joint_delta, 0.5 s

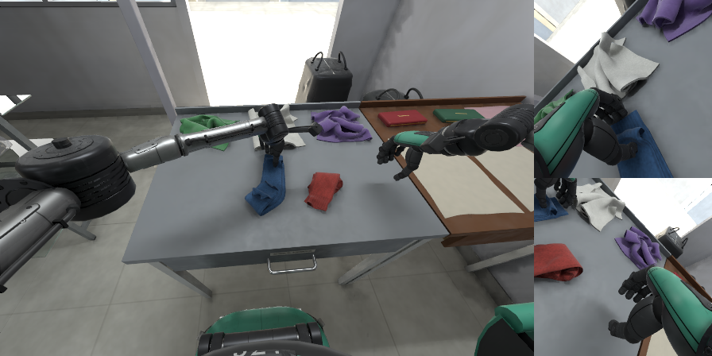R joints 120 97 -117 121 73 -50 19, 457 -369 899, -1 0 -100, 98 18 -1, 45, tips 15 17 124, 21 76 125, 4 76 125, -13 77 121, -28 79 109. L joints 83 7 -89 71 44 -68 67, 596 -80 823, -4 1 -100, -99 10 4, 46, tips 15 -17 124, 21 -77 125, 4 -77 126, -12 -78 121, -28 -80 109. Torso joints 222. Base. Head -5 42. Camera 147 -7 1267, 63 -6 -77, -9 -100 1

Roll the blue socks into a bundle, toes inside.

R501500501500501499500500t500500500i500500500m500500500r500500500l500500499 L500499494497500506503500t500500500i500500500m500500500r500500500l500500500 E500501
